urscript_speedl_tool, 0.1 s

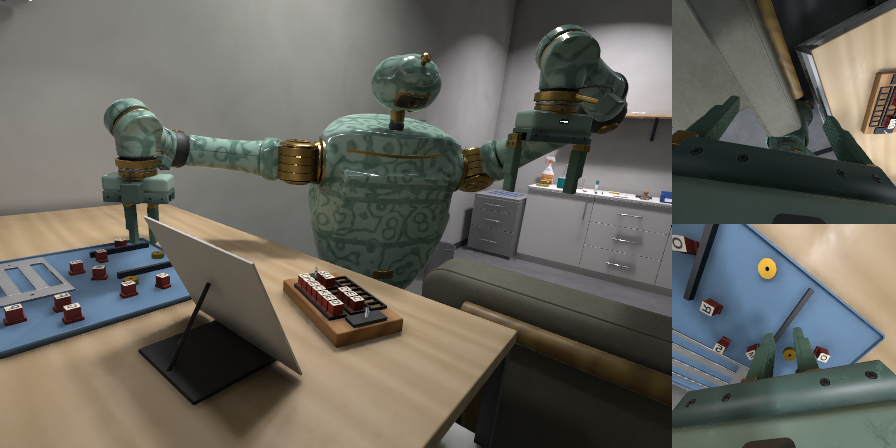R -357 224 696, -1 100 6, 99 0 12, 25. L 359 70 645, 0 100 0, -98 0 -19, 110. Base. Camera 301, 2 24 97, 100 -6 0

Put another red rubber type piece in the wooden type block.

speedl(in_tool([0.045, -0.209, 0.016, -0.03, -0.07, 1.76]), a=5) # right
rq_move(198) # right
speedl(in_tool([0.000, 0.000, 0.000, 0.00, 0.00, 0.00]), a=5) # left
rq_move(0) # left
set_base([0.000, 0.000, 0.00])
